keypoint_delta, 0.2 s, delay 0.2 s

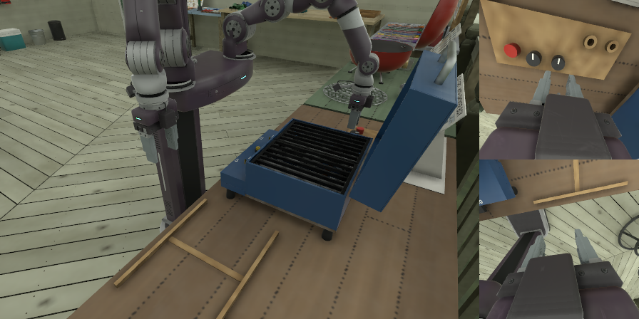R -191 377 596, 0 100 1, -53 1 -85, 60. L 434 497 976, -1 100 0, -53 -1 -85, 34. Base. Camera 594, 0 56 83, 100 0 0

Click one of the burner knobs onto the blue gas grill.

R500500500 L505528503502500499502500499 B500500500
